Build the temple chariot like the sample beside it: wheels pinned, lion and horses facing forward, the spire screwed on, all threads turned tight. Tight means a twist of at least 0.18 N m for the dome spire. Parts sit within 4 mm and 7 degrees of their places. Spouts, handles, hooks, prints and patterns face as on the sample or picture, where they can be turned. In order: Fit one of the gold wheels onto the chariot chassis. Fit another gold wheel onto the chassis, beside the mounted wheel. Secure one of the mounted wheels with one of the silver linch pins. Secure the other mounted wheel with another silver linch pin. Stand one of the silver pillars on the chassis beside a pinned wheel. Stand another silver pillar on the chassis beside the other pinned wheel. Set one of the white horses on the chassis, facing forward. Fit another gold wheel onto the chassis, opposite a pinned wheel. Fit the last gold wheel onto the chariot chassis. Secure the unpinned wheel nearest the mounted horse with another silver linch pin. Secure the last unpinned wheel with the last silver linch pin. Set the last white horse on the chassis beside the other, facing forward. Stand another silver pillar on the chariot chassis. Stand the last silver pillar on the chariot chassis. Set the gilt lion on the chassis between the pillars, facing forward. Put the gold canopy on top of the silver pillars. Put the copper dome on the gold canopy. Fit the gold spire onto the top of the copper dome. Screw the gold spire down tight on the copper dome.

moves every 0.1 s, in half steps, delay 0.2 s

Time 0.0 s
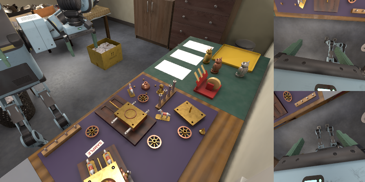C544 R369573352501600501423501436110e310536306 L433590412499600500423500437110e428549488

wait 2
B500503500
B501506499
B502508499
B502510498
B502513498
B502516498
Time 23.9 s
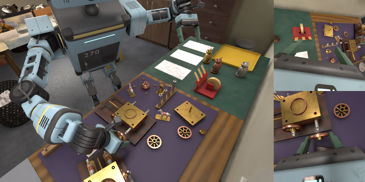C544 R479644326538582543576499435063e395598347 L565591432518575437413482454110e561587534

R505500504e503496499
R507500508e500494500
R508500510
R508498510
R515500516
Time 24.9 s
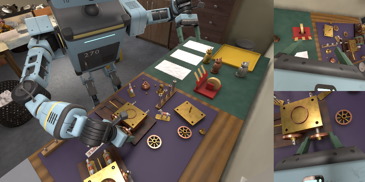C544 R485644333538582543576499435063e397598347 L565591432518575437413482454110e561587534

hold
hold
hold
R500500500500500500510
R500500500500500500509
hold
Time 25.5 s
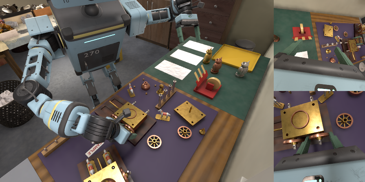C544 R487644335538582543576499435063e398598347 L565591432518575437413482454110e561587534

R500500500
R497490497
R492472490
R476454485497500503500
R455446482490500507500e462460487
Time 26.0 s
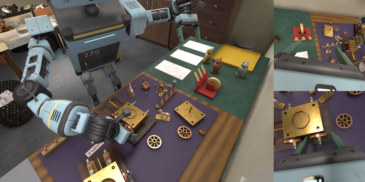C544 R486643334538582543576499435072e398598347 L565591432518575437413482454110e561587534

R431452482484498510500e443458485
R410468485483496512500e426470488
R396486488483496514500e413476493
R393498489483496514500
R392504491483496514500
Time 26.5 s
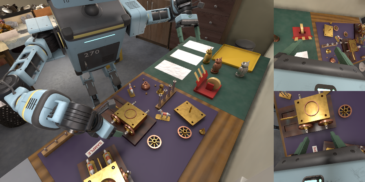C544 R469632330531589533577498436072e385590344 L565591432518575437413482454110e561587534

R391510492484498515500
R394514491484498515500
R394518491482496516500e421492519
R394522491482496516500e421490523
R394522491484496515500e424492527
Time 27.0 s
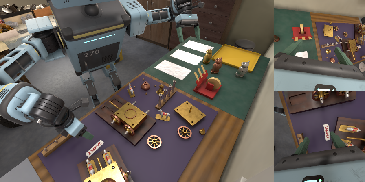C544 R440634327517597518579497438072e362587346 L565591432518575437413482454110e561587534

R398524493484496515500e427498530
R406524495485496513500e436496530
R421526495488498512500
R443526496490498508500
R469520497
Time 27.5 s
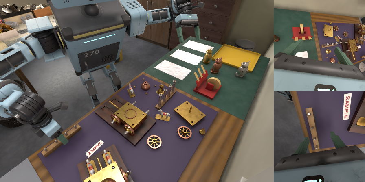C544 R413640326504600503581499441072e341585354 L565591432518575437413482454110e561587534

R487510499498500504500
R498504499499500502500
hold
R500500500
R500506500500500500460
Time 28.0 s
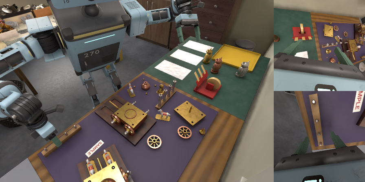C544 R407644325501600499581499442072e336586357 L565591432518575437413482454110e561587534

R501520498500500500460
R501530498500500500460
R500526500500500500472
R500516500
hold
